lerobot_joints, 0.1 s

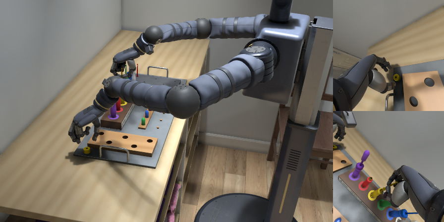R joints 79 1 -79 77 -137 68 -130, 603 156 163, 12 6 -99, 87 47 13, 0, tips 18 36 106, 19 52 108, 6 44 67, -10 41 60, -22 40 54. L joints 80 69 -94 94 48 -66 74, 572 467 69, -3 4 -100, -81 -59 0, 40, tips 15 -20 124, 24 -74 125, 6 -74 125, -10 -41 66, -21 -39 59. Torso joints 682. Base. Camera -101 1437 854, 32 -81 -50, -92 -39 5
{"right_j1.pos": 79.0, "right_j2.pos": 0.7, "right_j3.pos": -78.7, "right_j4.pos": 77.2, "right_j5.pos": -136.5, "right_j6.pos": 67.7, "right_j7.pos": -129.7, "right_grip.pos": 0, "right_thumb_x.pos": 17.9, "right_thumb_y.pos": 36.0, "right_thumb_z.pos": 105.9, "right_index_x.pos": 19.1, "right_index_y.pos": 51.8, "right_index_z.pos": 108.1, "right_middle_x.pos": 6.0, "right_middle_y.pos": 43.7, "right_middle_z.pos": 66.7, "right_ring_x.pos": -10.2, "right_ring_y.pos": 40.9, "right_ring_z.pos": 59.8, "right_little_x.pos": -21.6, "right_little_y.pos": 40.1, "right_little_z.pos": 54.4, "left_j1.pos": 79.9, "left_j2.pos": 68.6, "left_j3.pos": -93.9, "left_j4.pos": 94.4, "left_j5.pos": 48.0, "left_j6.pos": -65.7, "left_j7.pos": 74.0, "left_grip.pos": 41, "left_thumb_x.pos": 15.0, "left_thumb_y.pos": -19.7, "left_thumb_z.pos": 124.3, "left_index_x.pos": 24.0, "left_index_y.pos": -74.5, "left_index_z.pos": 125.3, "left_middle_x.pos": 6.5, "left_middle_y.pos": -73.9, "left_middle_z.pos": 125.0, "left_ring_x.pos": -9.8, "left_ring_y.pos": -40.7, "left_ring_z.pos": 65.5, "left_little_x.pos": -21.3, "left_little_y.pos": -38.9, "left_little_z.pos": 59.3, "t1.pos": 681.9, "forward.pos": 0.0, "left.pos": 0.0, "turn_left.pos": 0.0}

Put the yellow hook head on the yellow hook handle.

{"right_j1.pos": 78.4, "right_j2.pos": 0.7, "right_j3.pos": -79.2, "right_j4.pos": 77.0, "right_j5.pos": -137.1, "right_j6.pos": 67.1, "right_j7.pos": -129.4, "right_grip.pos": 0, "right_thumb_x.pos": 17.5, "right_thumb_y.pos": 38.2, "right_thumb_z.pos": 104.9, "right_index_x.pos": 19.6, "right_index_y.pos": 49.1, "right_index_z.pos": 106.6, "right_middle_x.pos": 5.9, "right_middle_y.pos": 43.7, "right_middle_z.pos": 67.1, "right_ring_x.pos": -10.4, "right_ring_y.pos": 41.1, "right_ring_z.pos": 59.5, "right_little_x.pos": -21.2, "right_little_y.pos": 40.1, "right_little_z.pos": 54.4, "left_j1.pos": 79.9, "left_j2.pos": 68.6, "left_j3.pos": -93.9, "left_j4.pos": 94.4, "left_j5.pos": 48.0, "left_j6.pos": -65.7, "left_j7.pos": 74.0, "left_grip.pos": 41, "left_thumb_x.pos": 14.9, "left_thumb_y.pos": -19.5, "left_thumb_z.pos": 124.3, "left_index_x.pos": 24.0, "left_index_y.pos": -74.5, "left_index_z.pos": 125.3, "left_middle_x.pos": 6.5, "left_middle_y.pos": -73.3, "left_middle_z.pos": 125.0, "left_ring_x.pos": -9.9, "left_ring_y.pos": -40.7, "left_ring_z.pos": 65.1, "left_little_x.pos": -20.8, "left_little_y.pos": -38.9, "left_little_z.pos": 58.9, "t1.pos": 681.9, "forward.pos": 0.0, "left.pos": 0.0, "turn_left.pos": 0.0}
